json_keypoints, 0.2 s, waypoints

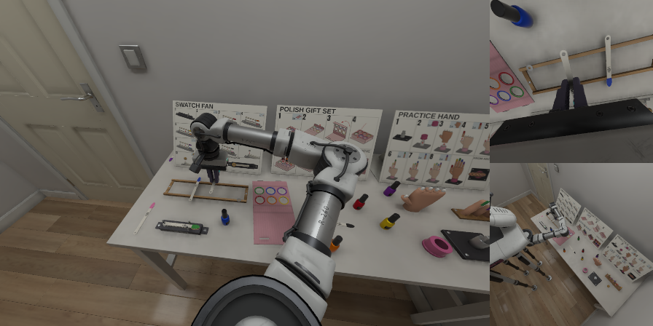R 650 192 82, -1 0 -100, -3 100 0, 9. Base. Camera 253 13 544, 73 11 -67, 15 -99 0
{"arm": {"points": [651.1, 192.0, 201.9, 650.7, 177.5, 81.9, 649.8, 206.6, 81.9]}, "base": [0.0, 0.0, 0.000]}

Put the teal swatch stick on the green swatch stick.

{"arm": {"points": [644.2, 192.8, 209.9, 647.5, 184.6, 89.8, 647.4, 204.6, 90.1]}, "base": [-0.2, -0.1, 0.000]}
